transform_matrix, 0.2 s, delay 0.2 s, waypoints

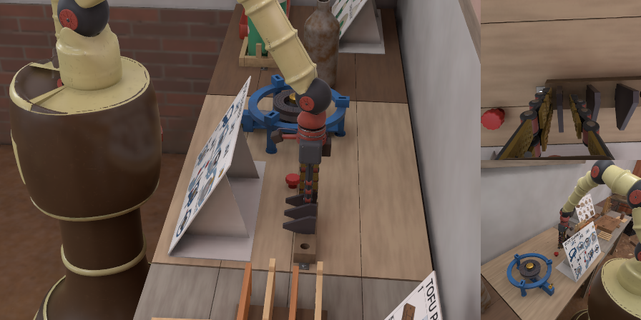R 509 -398 64, -1 0 -100, -33 -94 0, 27. Base. Camera 35 -1793 1130, 18 82 -55, 97 -22 -1
matrix: 0.944 -0.330 -0.006 0.509 -0.330 -0.944 0.001 -0.398 -0.006 0.001 -1.000 0.064; gripper: 0.027
base: 0.000 0.000 0.000

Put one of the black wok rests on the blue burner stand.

matrix: 0.944 -0.330 -0.004 0.509 -0.330 -0.944 -0.002 -0.398 -0.003 0.003 -1.000 0.060
